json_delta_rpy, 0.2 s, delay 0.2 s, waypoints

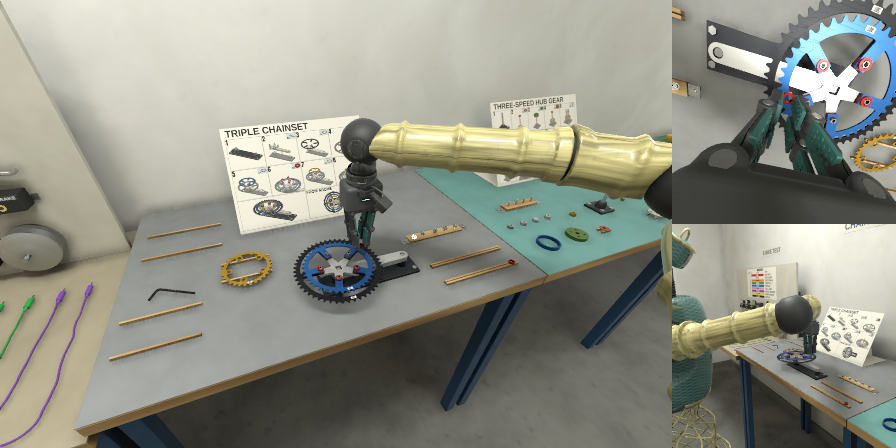R 686 -18 948, 0 -1 -100, -38 92 -1, 14. Base. Camera 138 5 1383, 81 5 -59, 6 -100 0

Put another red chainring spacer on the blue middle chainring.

{"arm": {"position": {"x": -7.7, "y": 29.6, "z": -10.0}, "rotation": {"roll": 0.3, "pitch": 0.3, "yaw": 0.3}, "grip": 0.09}}
